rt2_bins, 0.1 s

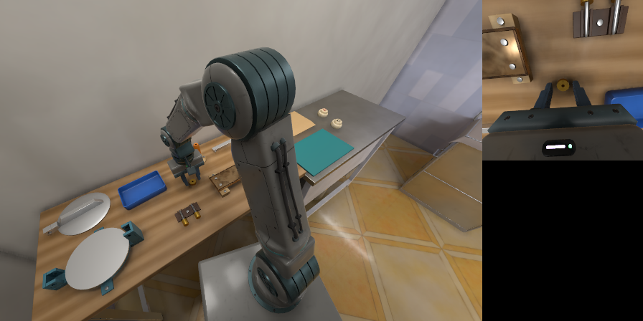R 443 192 27, -1 -1 -100, -31 95 0, 40. Camera -1 127 580, 65 -20 -74, -29 -96 0

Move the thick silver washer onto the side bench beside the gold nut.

0 128 126 143 128 128 128 162
